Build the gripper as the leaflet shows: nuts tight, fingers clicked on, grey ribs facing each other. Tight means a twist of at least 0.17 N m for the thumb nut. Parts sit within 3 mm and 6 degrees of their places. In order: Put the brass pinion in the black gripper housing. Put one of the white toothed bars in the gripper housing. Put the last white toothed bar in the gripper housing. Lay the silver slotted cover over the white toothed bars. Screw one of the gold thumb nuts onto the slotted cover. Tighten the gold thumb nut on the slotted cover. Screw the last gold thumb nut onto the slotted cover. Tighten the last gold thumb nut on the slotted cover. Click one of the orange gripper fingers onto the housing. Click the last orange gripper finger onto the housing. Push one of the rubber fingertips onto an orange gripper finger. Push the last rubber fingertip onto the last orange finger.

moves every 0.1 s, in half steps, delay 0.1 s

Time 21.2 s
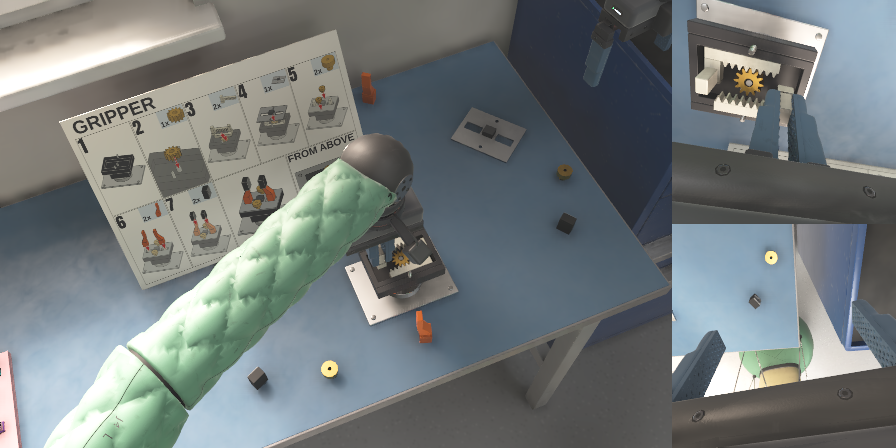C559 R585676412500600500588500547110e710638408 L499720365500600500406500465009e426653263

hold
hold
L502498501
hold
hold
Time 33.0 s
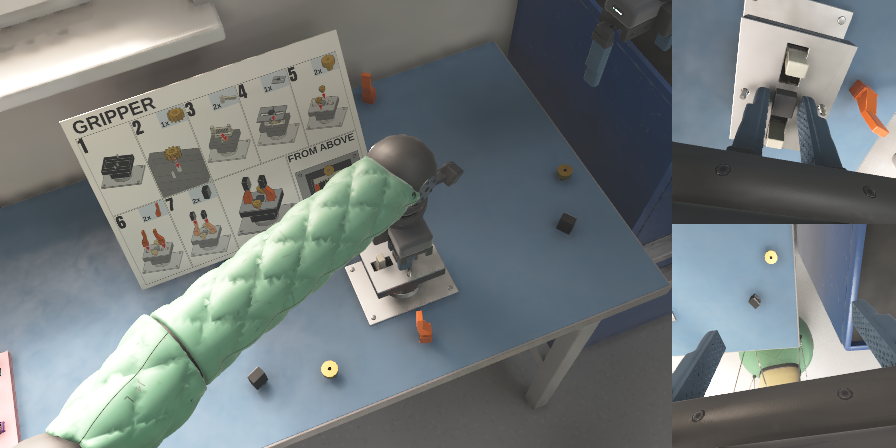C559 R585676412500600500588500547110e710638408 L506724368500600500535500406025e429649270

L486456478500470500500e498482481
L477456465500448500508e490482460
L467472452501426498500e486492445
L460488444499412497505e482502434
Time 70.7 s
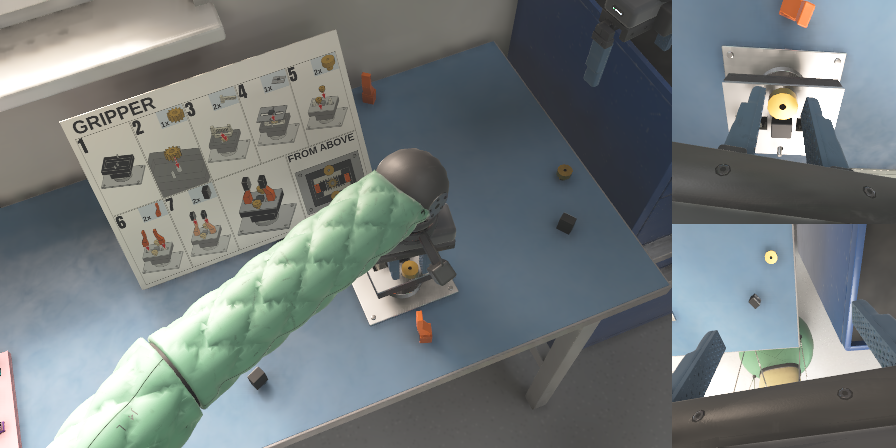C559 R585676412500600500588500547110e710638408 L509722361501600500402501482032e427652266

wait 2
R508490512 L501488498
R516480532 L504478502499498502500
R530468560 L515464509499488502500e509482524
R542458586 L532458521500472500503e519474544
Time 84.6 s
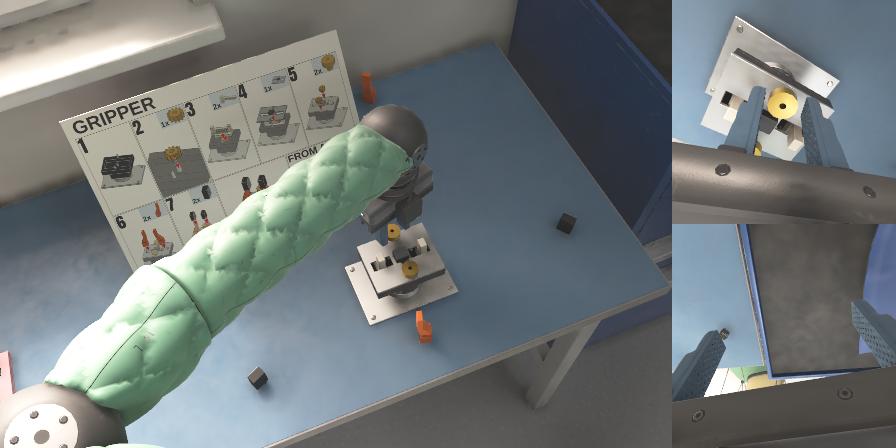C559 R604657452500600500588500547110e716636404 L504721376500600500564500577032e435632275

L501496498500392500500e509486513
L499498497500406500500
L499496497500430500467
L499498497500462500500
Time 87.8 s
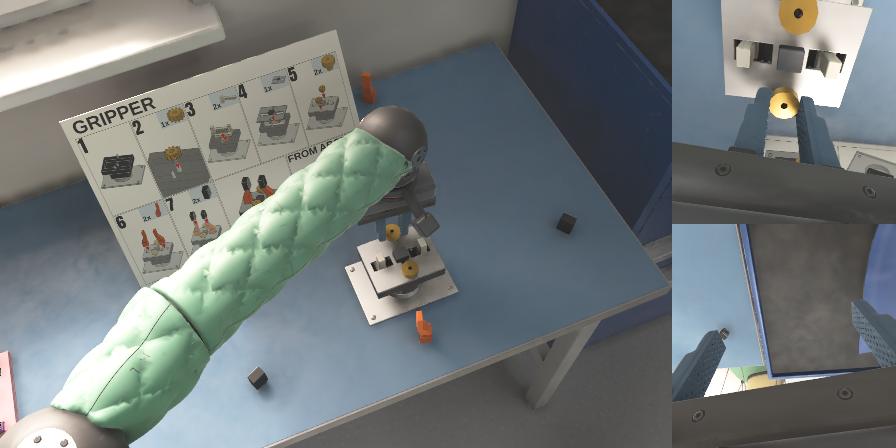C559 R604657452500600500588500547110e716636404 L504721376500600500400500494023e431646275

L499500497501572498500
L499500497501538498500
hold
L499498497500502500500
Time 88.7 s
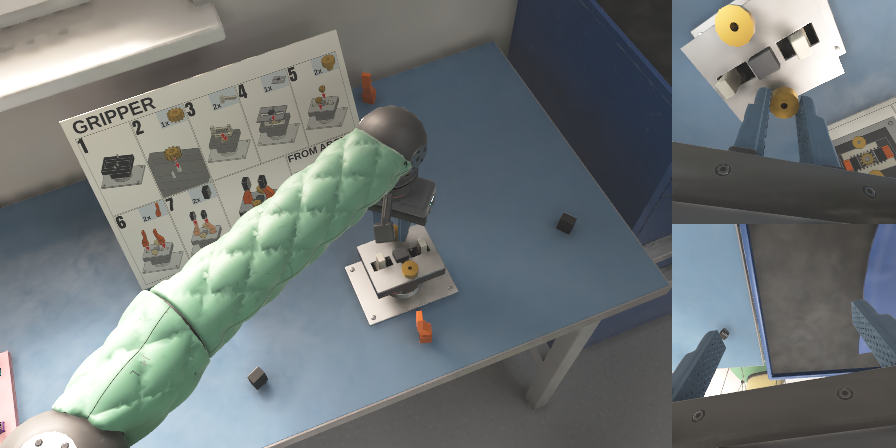C559 R604657452500600500588500547110e716636404 L504721376500600500407500537023e431647275

hold
L501498498500492500500
L501498498500454500500e504500511
L499498497500412500500e506494511
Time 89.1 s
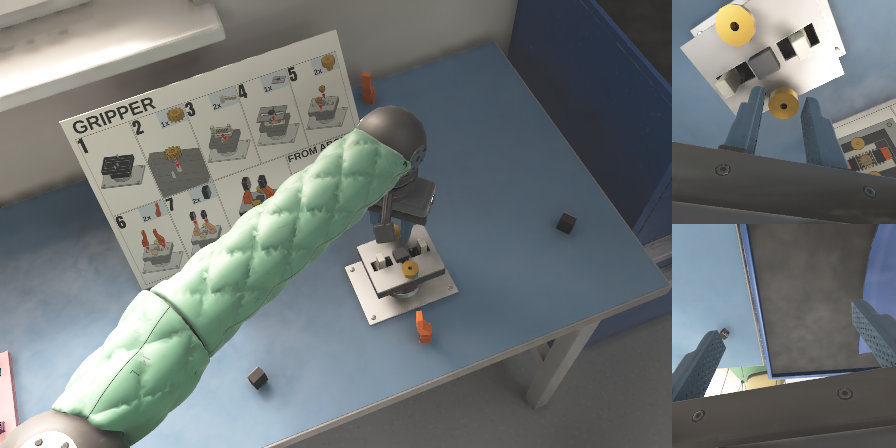C559 R604657452500600500588500547110e716636404 L504721376500600500406500535032e431647275

L499496497500392500500
L500498496502386501500e505494509
L499498497502386501500
L499496497500388500500e505492509
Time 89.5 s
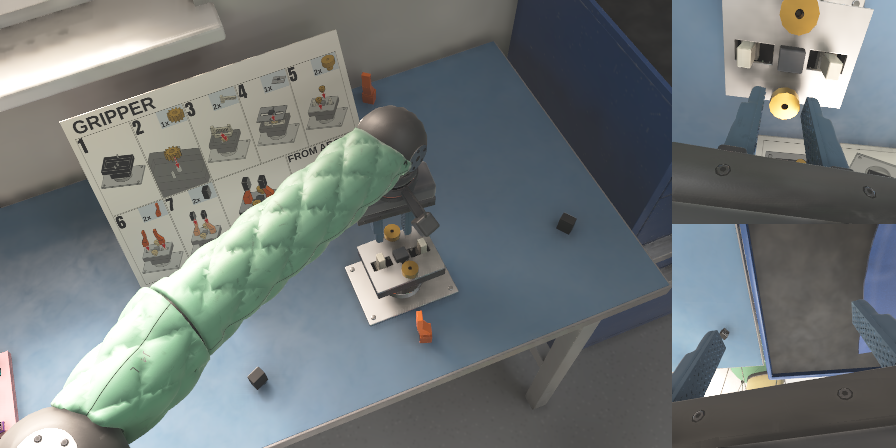C559 R604657452500600500588500547110e716636404 L504721376500600500407500464032e431645275

L499496497500388500500
L501496498500386500500e506492511
L501498498500390500500
L499498497500388500500e505492509
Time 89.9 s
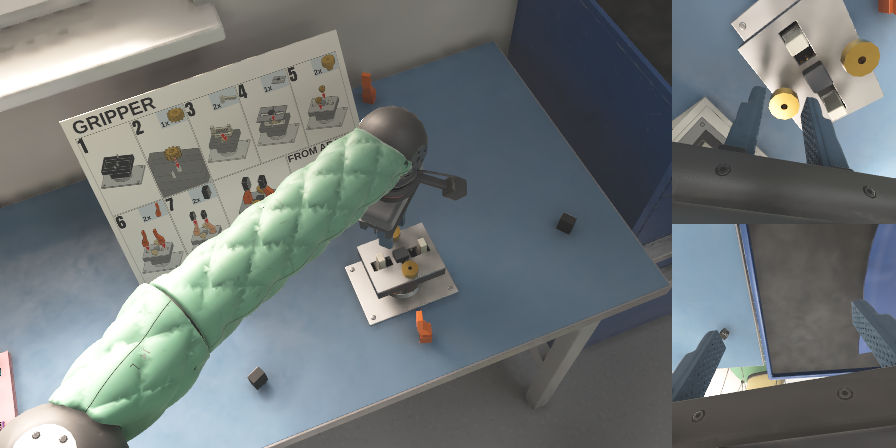C559 R604657452500600500588500547110e716636404 L504721376500600500464500407032e432643275

L499498497500388500500
L499496497500386500500e505494509
L499498497500384500500
L499498497502386501500e505492509
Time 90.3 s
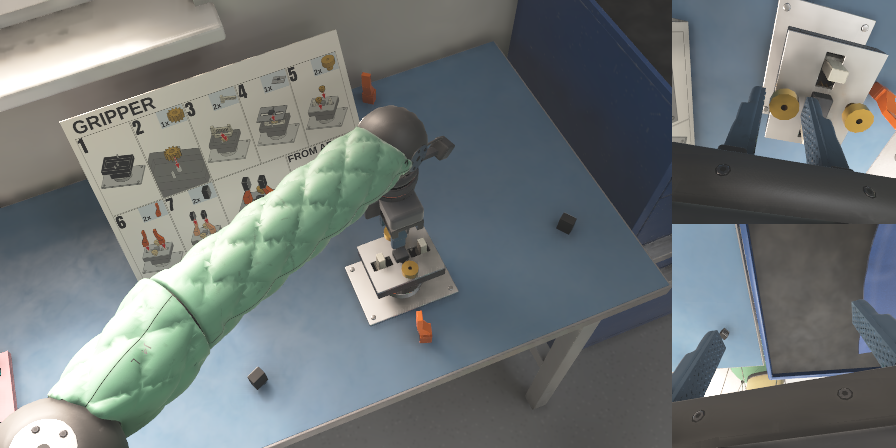C559 R604657452500600500588500547110e716636404 L504721376500600500544500410032e433640275

L499498497502388501500
L501496498501388498500e505492509
L501498498501388498500
L499496497500388500500e508490512
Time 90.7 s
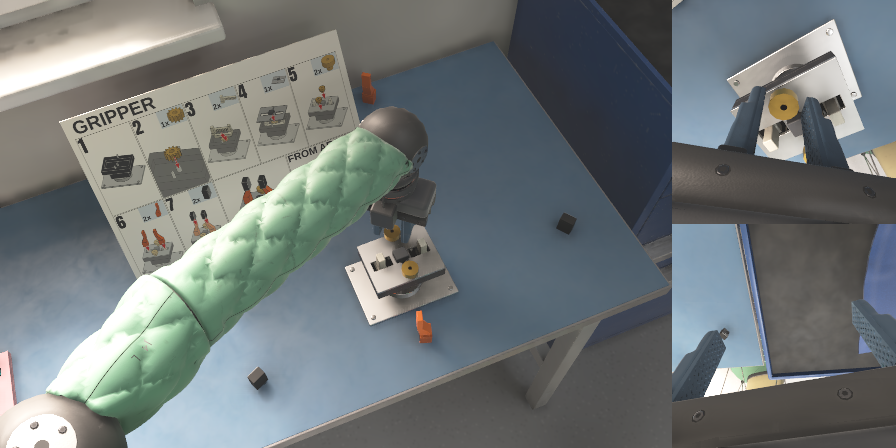C559 R604657452500600500588500547110e716636404 L504721376500600500596500473032e433638275

L499498497500386500500
L499496497500384500500e507488510
L499498497501384498500
L499496497500388500500e507488510
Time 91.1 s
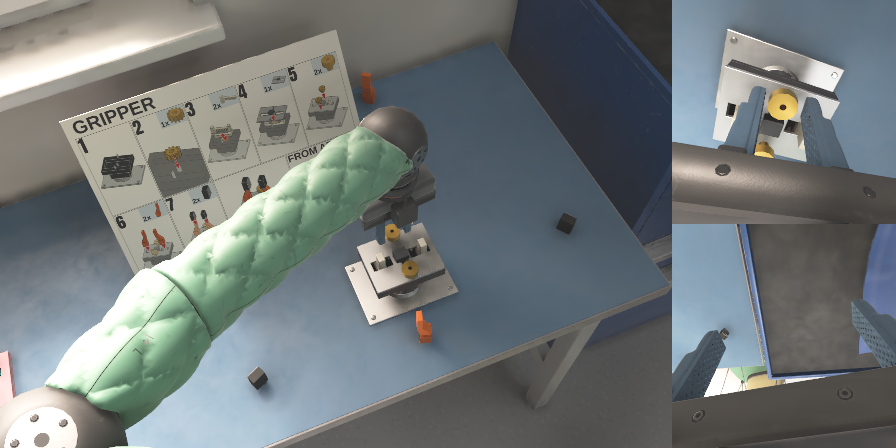C559 R604657452500600500588500547110e716636404 L504721376500600500585500553032e434634275

L499498497500386500500
L501496498500390500500e509486513
L499498497500406500500
L499496497500430500468
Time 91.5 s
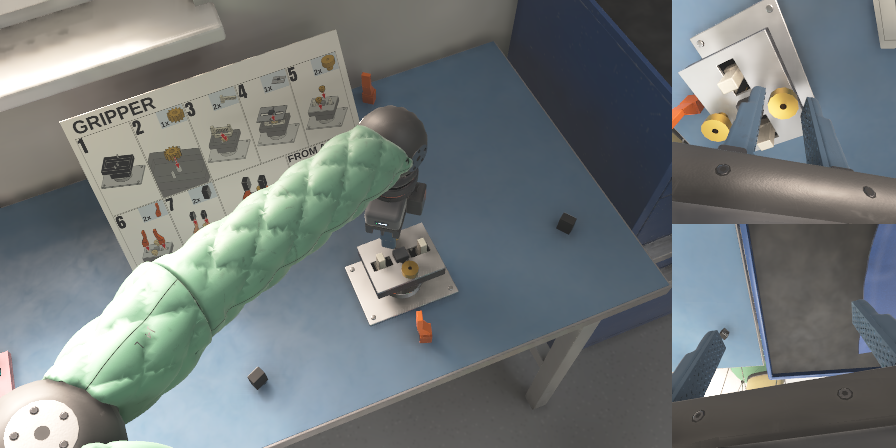C559 R604657452500600500588500547110e716636404 L504721376500600500519500598032e435631276

L499498497500462500500
hold
hold
hold
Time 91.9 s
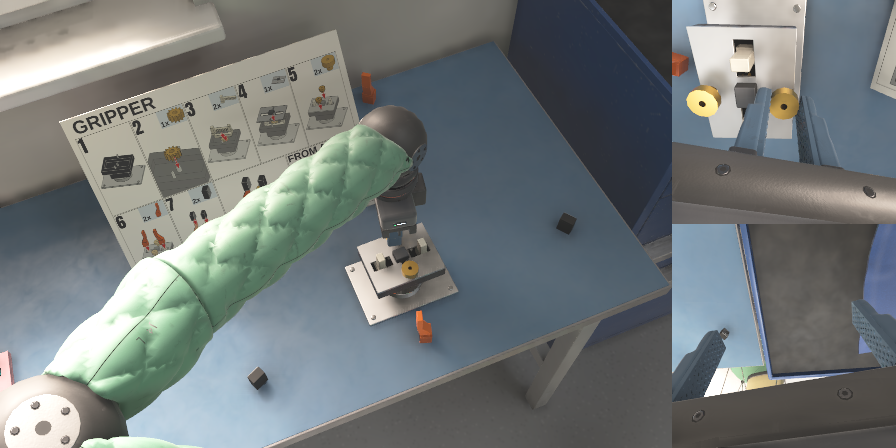C559 R604657452500600500588500547110e716636404 L504721376500600499485501599023e436630276

L501498498503500499500
L501498498503508499500e503502508
L501498498502546501500
L501498498500588500500e498520510
L501498498500608500500
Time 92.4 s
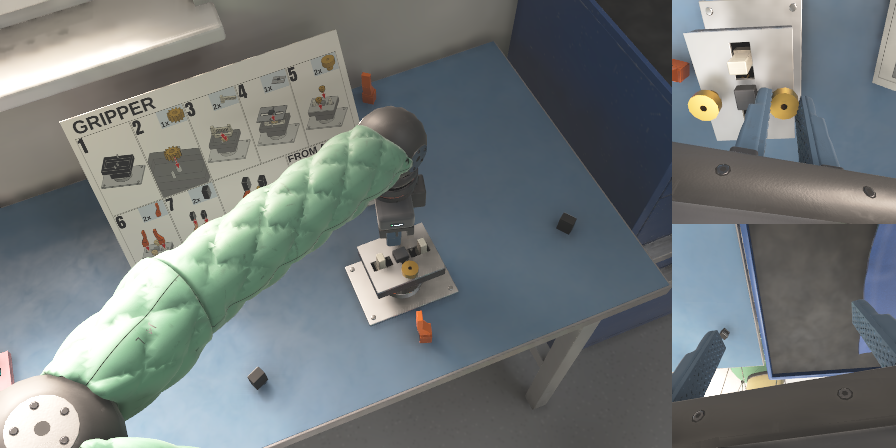C559 R604657452500600500588500547110e716636404 L504721376500600500499500600022e436630276

L501498498500616500500e496524509
L501498498500616500500
L501498498500616500500e497520507
L501498498500612500500
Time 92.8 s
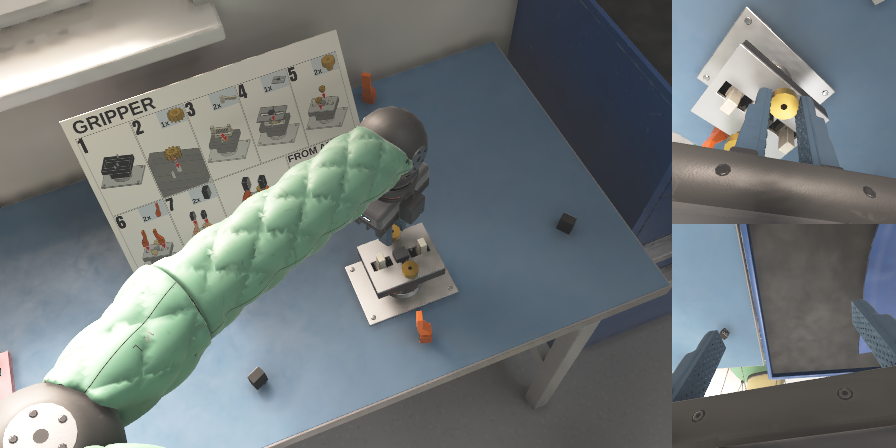C559 R604657452500600500588500547110e716636404 L504721376500600500572500569022e434633275

L501498498500612500500e497522507
L501498498500614500500
L501498498500616500500e499520511
L501498498500616500500
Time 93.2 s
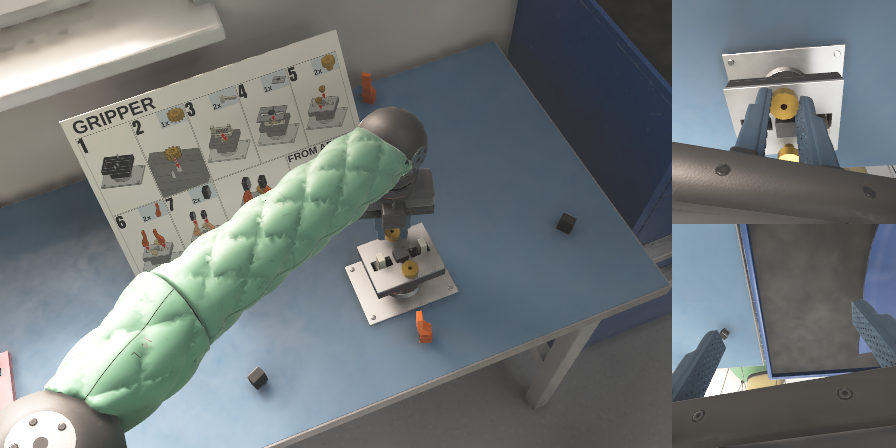C559 R604657452500600500588500547110e716636404 L504721376500600500599500483022e433637275

L501498498500614500500e499520511
L501498498500612500500
L501498498500612500500e501518512
L501498498500614500500
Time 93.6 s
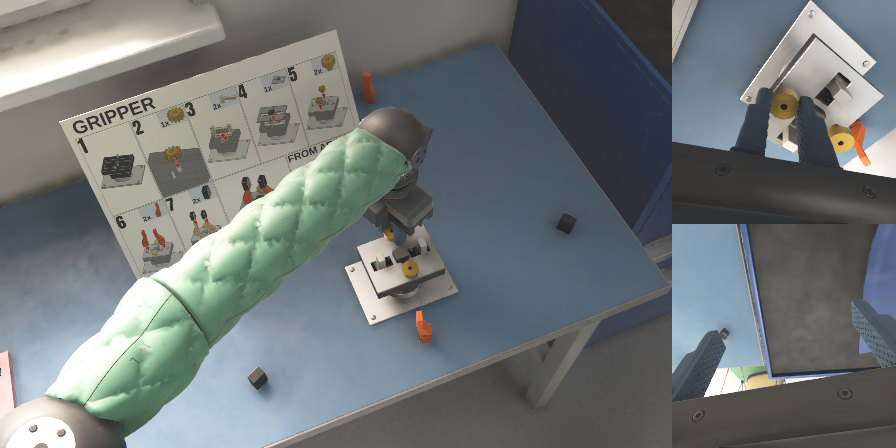C559 R604657452500600500588500547110e716636404 L504721376500600500562500422022e432640275

L501498498500616500500e501520512
L501498498500612500500
L501498498500612500500e501516512
L501498498500614500500
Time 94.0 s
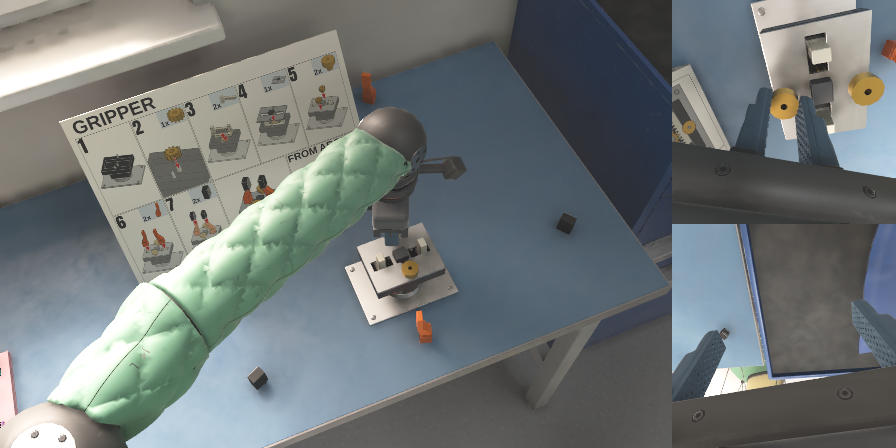C559 R604657452500600500588500547110e716636404 L504721376500600500483500401022e432643275

L501498498500614500500e500514509
L501498498500614500500
L501498498500612500500e500518509
L501498498500614500500e503514512
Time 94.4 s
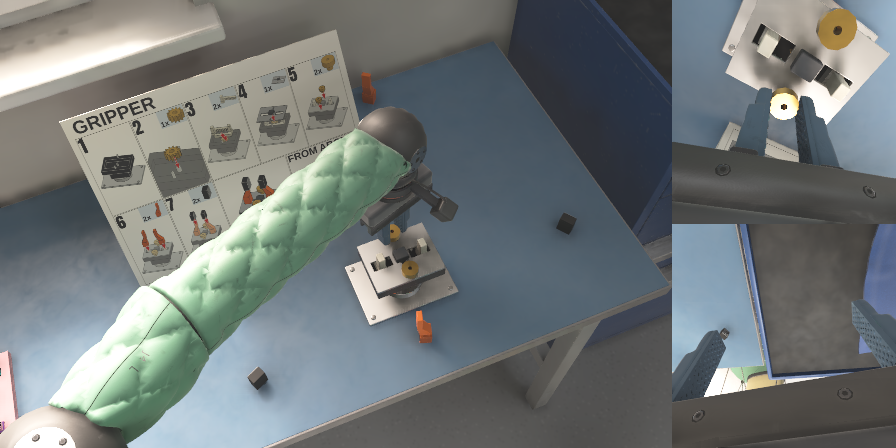C559 R604657452500600500588500547110e716636404 L504721376500600500410500456022e431645275

L501498498500608500500
L501498498500592500500e500514509
L501498498500568500500
L501498498500538500500
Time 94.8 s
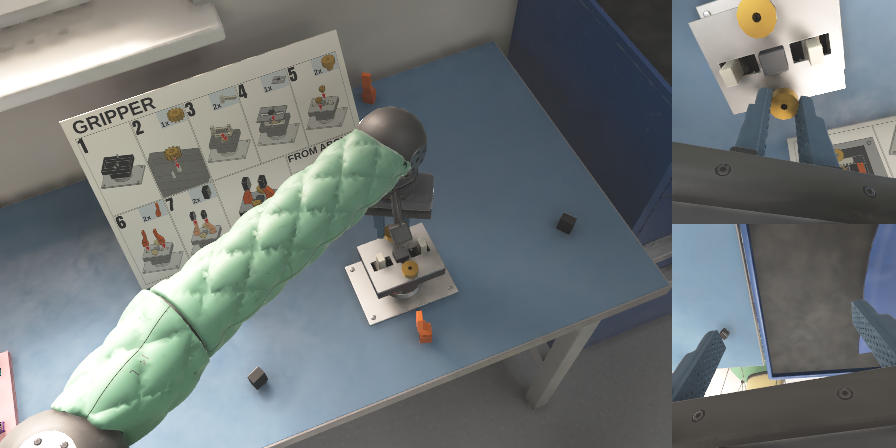C559 R604657452500600500588500547110e716636404 L504721376500600500402500520022e431647275

L501498498500514500500
hold
hold
L501498498500500500510
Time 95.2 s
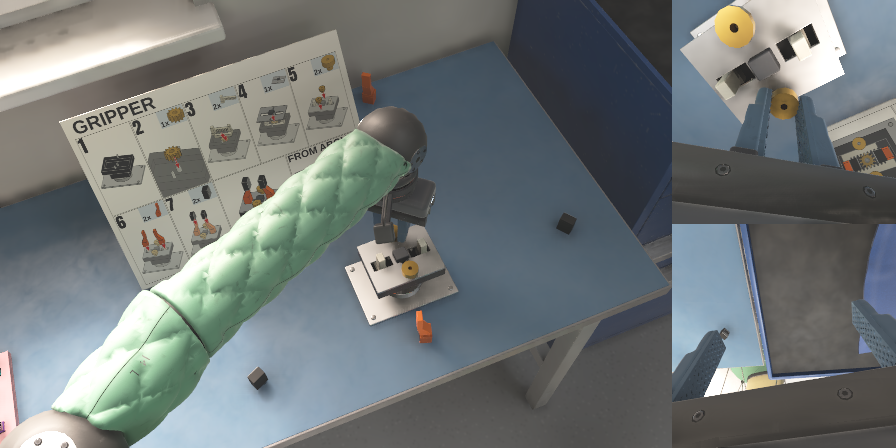C559 R604657452500600500588500547110e716636404 L504721376500600500407500537022e431647275

hold
hold
L499498497
L499498497500474500500
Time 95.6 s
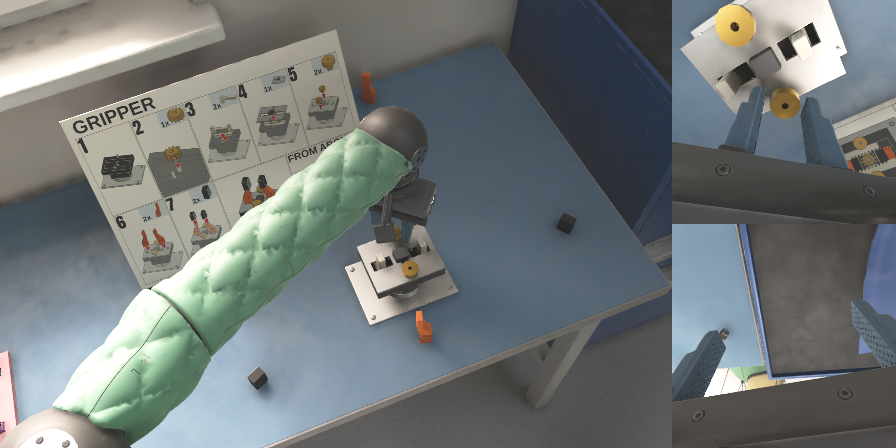C559 R604657452500600500588500547110e716636404 L504721376500600500407500537032e431647275

L499498497500430500500e503498508
L499496497502398501500
L499496497502390501500e504492506
L499498497501386498500
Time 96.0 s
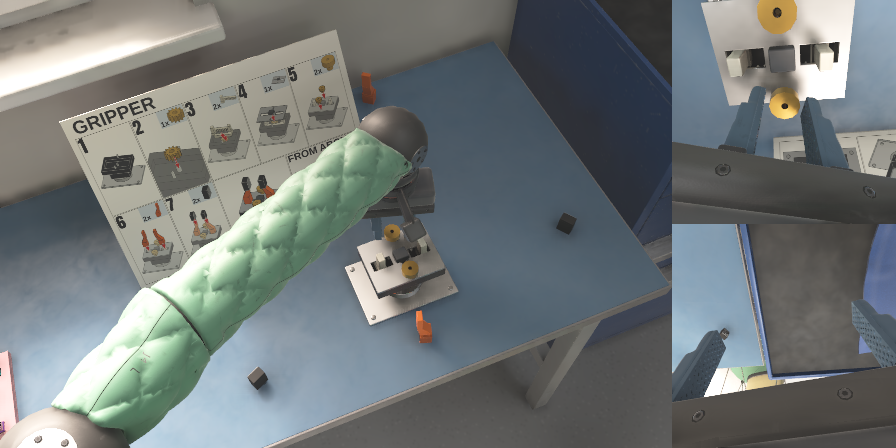C559 R604657452500600500588500547110e716636404 L504721376500600500403500475032e431645275

L499496497501386498500e505494509
L499496497500388500500
L499496497500386500500e506494511
L499500497500386500500
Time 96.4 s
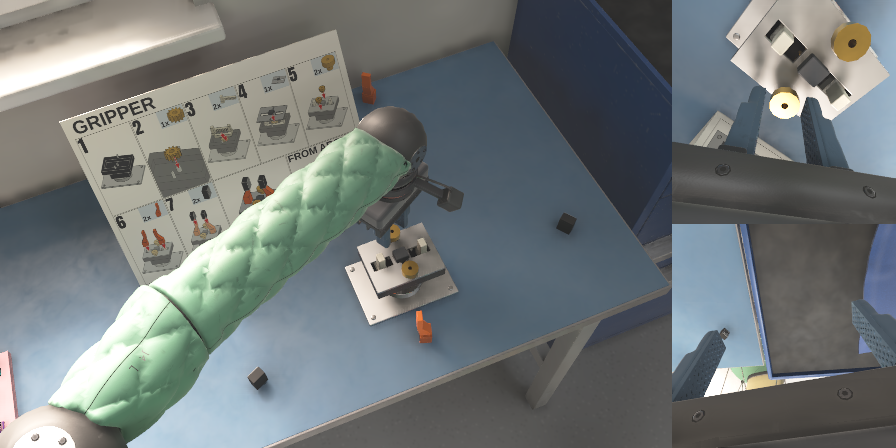C559 R604657452500600500588500547110e716636404 L504721376500600500445500417032e431644275

L501498498500386500500e506492511
L501496498500386500500
L499496497500386500500e505492509
L499498497500386500500
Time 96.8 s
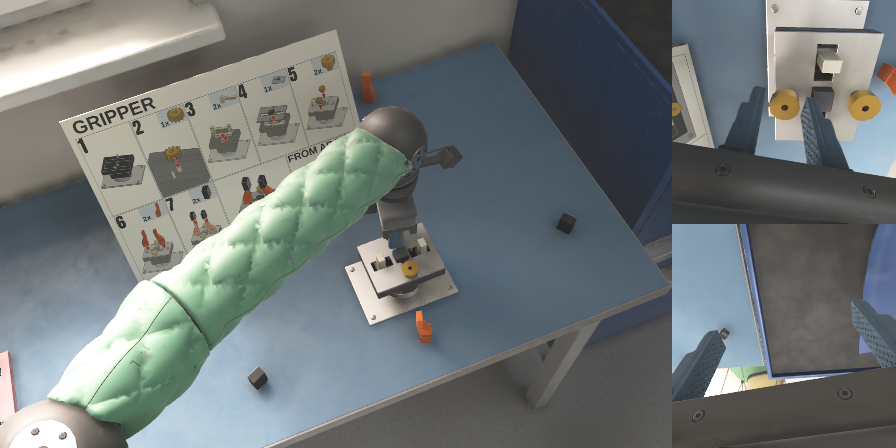C559 R604657452500600500588500547110e716636404 L504721376500600500525500403032e432641275

L499498497500386500500e505492509
L499498497500386500500
L499496497500386500500e505492509
L499496497501386498500e507488510
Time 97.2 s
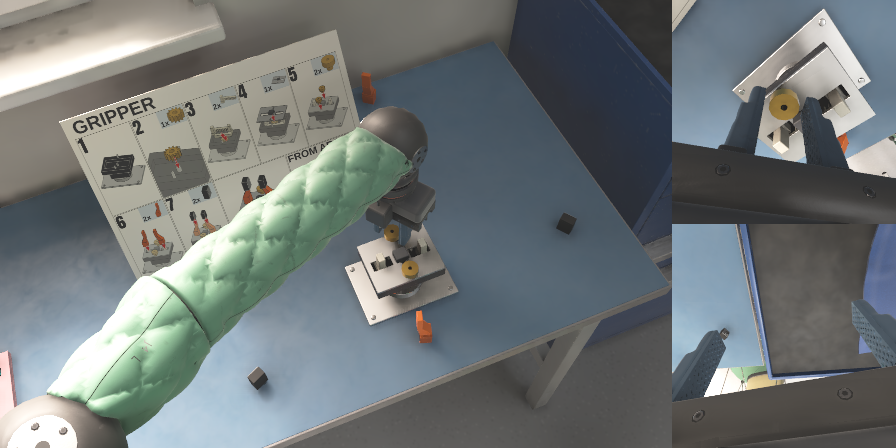C559 R604657452500600500588500547110e716636404 L504721376500600500589500454032e433639275

L501496498501386498500
L500498496500386500500e508492512
L499498497500388500500
L499496497500388500500e507490510
